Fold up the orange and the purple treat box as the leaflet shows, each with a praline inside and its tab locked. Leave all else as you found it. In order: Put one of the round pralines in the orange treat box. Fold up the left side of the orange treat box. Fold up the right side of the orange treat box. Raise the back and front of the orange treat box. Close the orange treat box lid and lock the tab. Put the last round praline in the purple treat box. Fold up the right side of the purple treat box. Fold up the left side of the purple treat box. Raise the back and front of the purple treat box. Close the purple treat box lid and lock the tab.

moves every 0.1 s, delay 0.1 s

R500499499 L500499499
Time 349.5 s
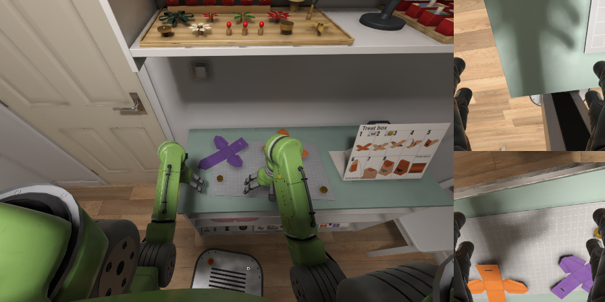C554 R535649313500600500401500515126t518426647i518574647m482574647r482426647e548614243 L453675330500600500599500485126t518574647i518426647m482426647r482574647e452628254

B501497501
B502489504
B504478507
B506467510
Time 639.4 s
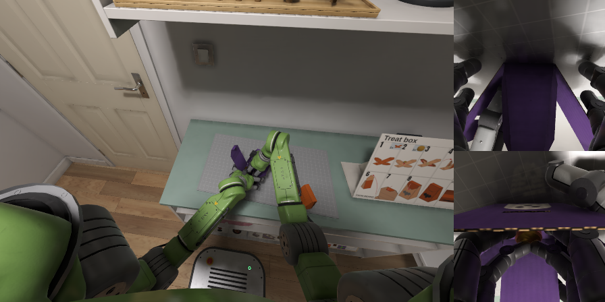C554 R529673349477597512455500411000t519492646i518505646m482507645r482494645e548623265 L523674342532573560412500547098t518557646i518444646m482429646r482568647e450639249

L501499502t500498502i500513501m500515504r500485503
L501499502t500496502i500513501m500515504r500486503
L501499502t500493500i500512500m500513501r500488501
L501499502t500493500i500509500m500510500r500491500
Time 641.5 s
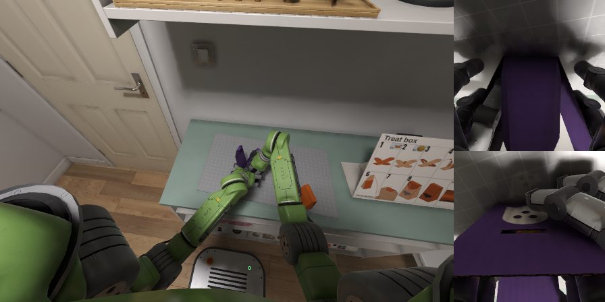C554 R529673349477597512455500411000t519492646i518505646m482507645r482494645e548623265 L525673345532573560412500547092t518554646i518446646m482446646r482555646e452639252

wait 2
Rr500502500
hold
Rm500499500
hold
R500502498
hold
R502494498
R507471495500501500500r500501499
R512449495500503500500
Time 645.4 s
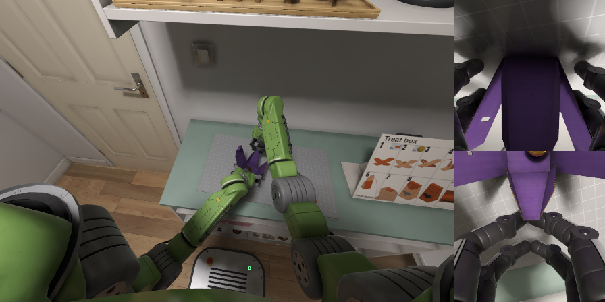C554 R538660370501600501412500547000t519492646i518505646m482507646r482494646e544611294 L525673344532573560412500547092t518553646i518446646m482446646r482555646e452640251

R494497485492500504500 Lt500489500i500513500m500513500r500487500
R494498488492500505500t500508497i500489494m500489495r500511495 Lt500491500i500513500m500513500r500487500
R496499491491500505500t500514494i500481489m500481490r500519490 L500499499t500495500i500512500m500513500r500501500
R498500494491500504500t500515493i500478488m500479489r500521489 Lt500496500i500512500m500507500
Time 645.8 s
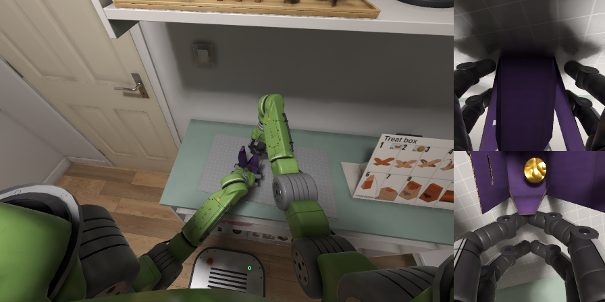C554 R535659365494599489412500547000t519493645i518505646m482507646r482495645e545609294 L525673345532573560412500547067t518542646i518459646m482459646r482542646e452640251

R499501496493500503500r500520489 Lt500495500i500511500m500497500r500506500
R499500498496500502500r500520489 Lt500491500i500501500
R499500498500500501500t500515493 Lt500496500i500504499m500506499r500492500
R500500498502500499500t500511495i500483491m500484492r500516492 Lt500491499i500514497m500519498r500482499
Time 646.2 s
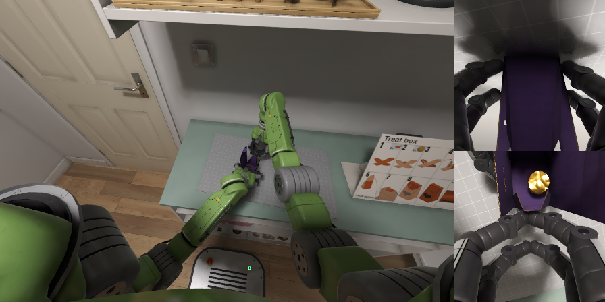C554 R535659363490598481412500547000t519494645i518504646m482506645r482496645e545605298 L525673344532573560412500547057t518538647i518465647m482459646r482548646e452640251

R500500498500500500500t500504498i500493497m500494497r500506497 Lt500487498i500525494m500528495r500474497
R500501499498500501500t500500499i500498499m500499499r500501499 Lt500486497i500525494m500522495r500478497
R500500500500500500500r500501499 Lt500480496i500525493m500519495r500481496
R500498499502500499500 Lm500516495
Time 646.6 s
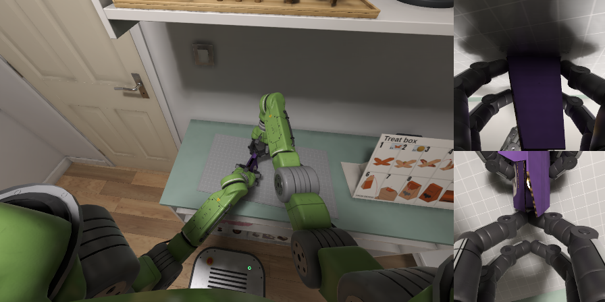C554 R535660363490598481412500547000t519493646i518505646m482507646r482495646e546605298 L525673344532573560412500547048t518536646i518472646m482477644r482532646e452640252

R500498498501500500500 Lr500483496
R500498499499500501500 Lm500517495
R500499499499500500500
R500499499502500499500
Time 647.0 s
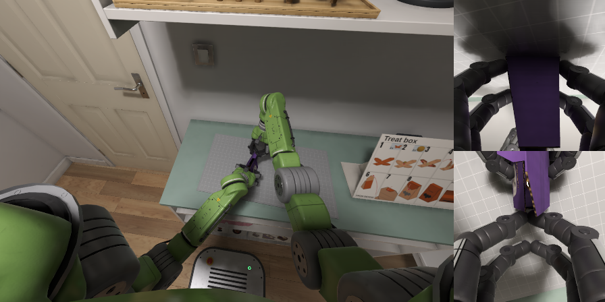C554 R535659363490598481412500547000t519492646i518505646m482508645r482494645e546605298 L525673344532573560412500547048t518535646i518471646m482477645r482531646e452640252

R500500499501500500500
R500499499498500501500
R500499499
hold
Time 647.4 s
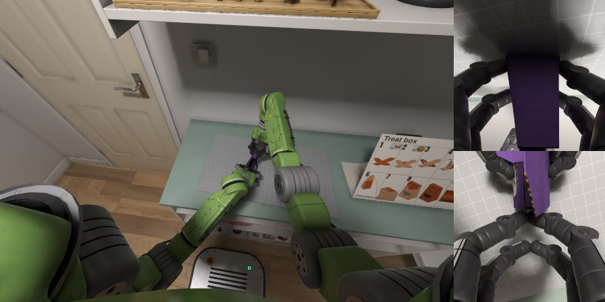C554 R535659363490598481412500547000t519492646i518505646m482508645r482494645e546605298 L525673344532573560412500547048t518535646i518471646m482477645r482531646e452640251

Rm500497499
Rr500503499
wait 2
R498490509505500497500t500500499i500500499m500499499r500500499
R493480518510500495500t500490501i500511501m500509501r500490501
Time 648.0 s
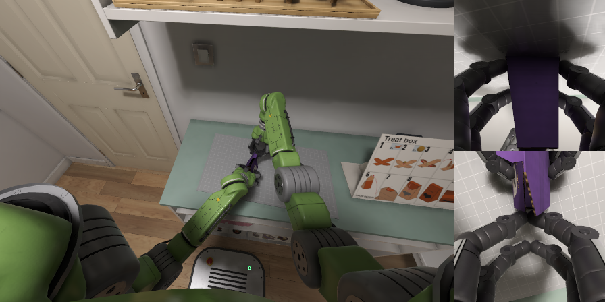C554 R535659364490598481412500547000t519492646i518505646m482508645r482494646e546605298 L525673344532573560412500547048t518535646i518471646m482476645r482531646e452640251

R482474514511500494500t500480501i500522501m500520501r500479501
R472474505509500495500t500478501i500525501m500522501r500477501
R467476495508500496500t500486500i500518500
R468480487506500497500i500509500
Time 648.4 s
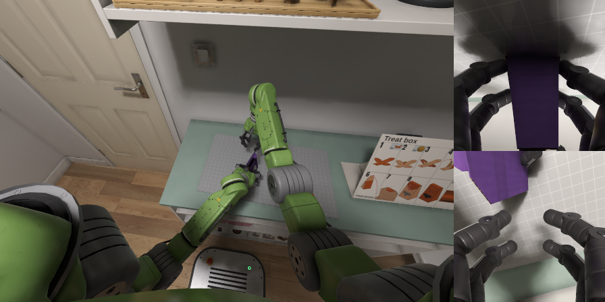C554 R526649369498600496412500547038t519472647i518526647m482526646r482475647e540603298 L525673344532573560412500547048t518535646i518471646m482476645r482531646e452640251

R474488477i500503500
R481496472e494502478 Le500501501
R487500475500500500500t500501500i500499500e497499480 Le501502501
R491500482m500499500
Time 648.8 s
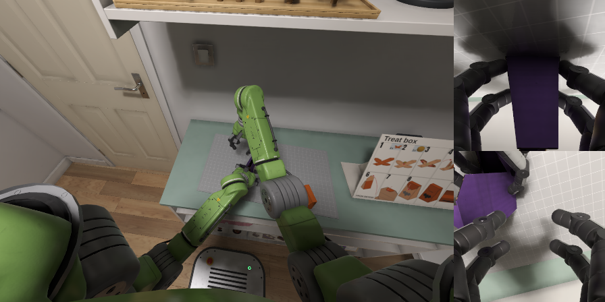C554 R516645360500600501412500547046t519469646i518531647m482531646r482470646e535605290 L525673344532573560412500547048t518535646i518471646m482476645r482531646e452641252

R496500490
R499500496
hold
hold
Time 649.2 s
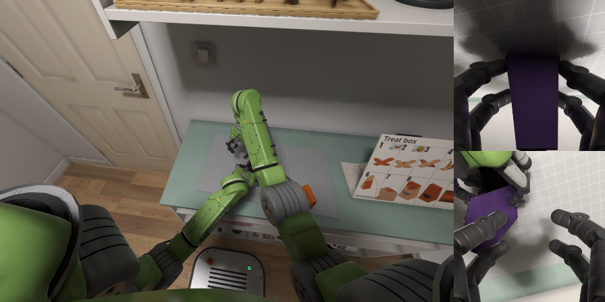C554 R514645357500600500412500547044t519470646i518530647m482530646r482470646e535605286 L525673345532573560412500547048t518535646i518471646m482476645r482531646e452641252

R509496497500499500500
R518494495500498500500e509492493 Le500501500
R521497492500498500500 Lm500518494
R520503490
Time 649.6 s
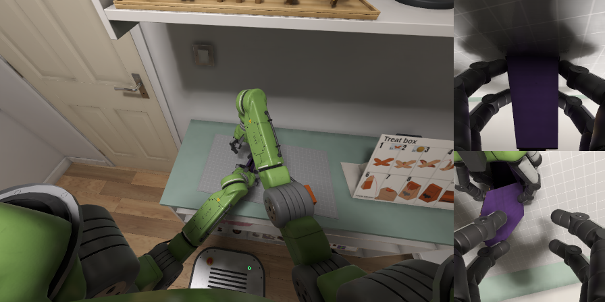C554 R519644355500600500411500545044t519470646i518530647m482530646r482470646e537604284 L525674344532573560412500547048t518535646i518471646m482476645r482531646e453641252

R518508491499500500500
R516511492498500500500
R513516494497500501500
R510520496496500502500
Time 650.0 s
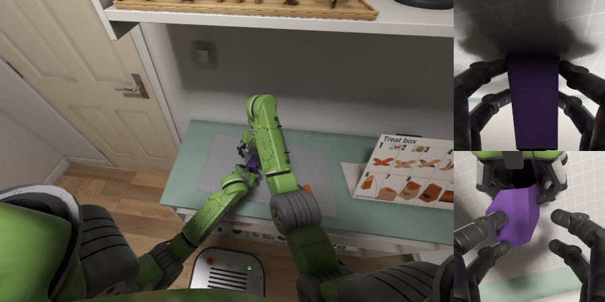C554 R526648352500600499411500545044t519470646i518530647m482530646r482470646e540606280 L525674345532573560412500547048t518535646i518471646m482476645r482531646e452641252

R506519498495500502500r500500501
R503516500496500502500
R499513501497500502500 L500500499500500500500
R498510501498500501500
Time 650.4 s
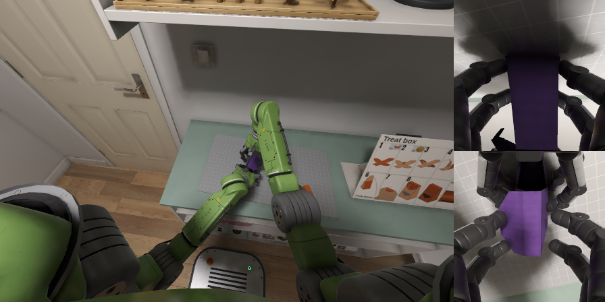C554 R529656351496600492411500545044t519470646i518530647m482530646r482470647e542609281 L525674345532573560412500547048t518535646i518471646m482476645r482531646e452641252

R498507501
R497505500
R497503500
R498502500r500501499
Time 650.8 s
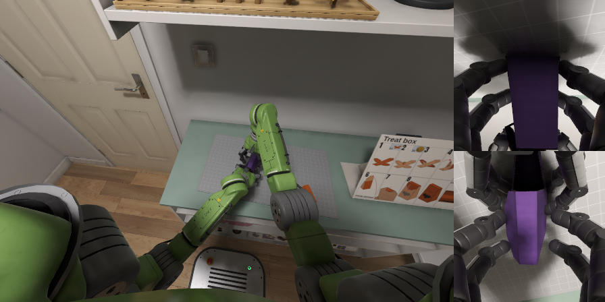C554 R527659352496599491411501545044t519470646i518530647m482530646r482470647e542610283 L525674344532573560412500547048t518535646i518471646m482476645r482531646e452641252

R498501500
R497501500
R497501500
R498501500
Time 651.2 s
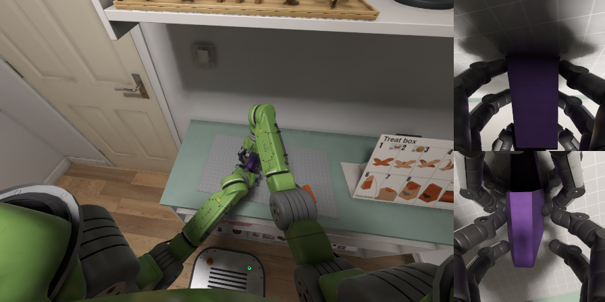C554 R526660353496599491411501545044t519470646i518530647m482530646r482470646e542611283 L525674344532573560412500547048t518535646i518471646m482476645r482531646e452641252

hold
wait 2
Rt500505500i500494500m500495500r500499500
R501499498t500511500i500488500m500489500
R502499498t500509500i500487499m500488500
